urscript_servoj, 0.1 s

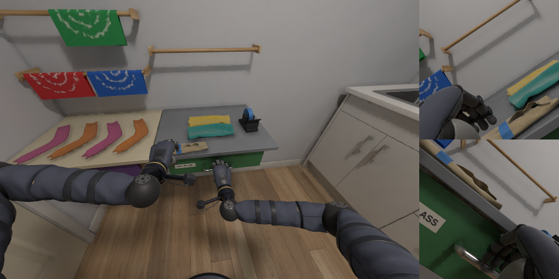R joints 49 28 -93 103 -42 -72 102, 574 -28 710, 76 10 -65, 64 9 76, 30, tips 15 24 125, 21 69 125, 4 69 125, -12 70 122, -28 72 109. L joints 83 48 -100 139 0 -89 101, 514 129 877, 62 -6 -78, -79 -5 -62, 24, tips 15 -27 125, 21 -66 125, 4 -66 125, -12 -66 122, -27 -68 109. Torso joints 535. Base. Head 0 39. Camera 136 0 1257, 78 0 -63, 0 -100 0
servoj([0.8570, 0.4954, -1.6278, 1.7914, -0.7256, -1.2571, 1.7847]) # right
rq_move(176) # right
set_thumb([0.015, 0.024, 0.125]) # right
set_index([0.021, 0.069, 0.125]) # right
set_middle([0.004, 0.069, 0.125]) # right
set_ring([-0.012, 0.070, 0.122]) # right
set_little([-0.028, 0.072, 0.109]) # right
servoj([1.4489, 0.8430, -1.7409, 2.4269, 0.0070, -1.5601, 1.7642]) # left
rq_move(192) # left
set_thumb([0.015, -0.027, 0.125]) # left
set_index([0.021, -0.066, 0.125]) # left
set_middle([0.004, -0.066, 0.125]) # left
set_ring([-0.012, -0.066, 0.122]) # left
set_little([-0.027, -0.068, 0.109]) # left
set_torso([0.535])
set_base([0.000, 0.000, 0.0000])
set_head([-0.0008, 0.6808])

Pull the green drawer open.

rq_move(186) # right
set_thumb([0.015, 0.028, 0.125]) # right
set_index([0.021, 0.067, 0.125]) # right
set_middle([0.004, 0.066, 0.125]) # right
set_ring([-0.012, 0.066, 0.122]) # right
set_little([-0.028, 0.069, 0.109]) # right
set_base([0.000, 0.000, -0.0005])
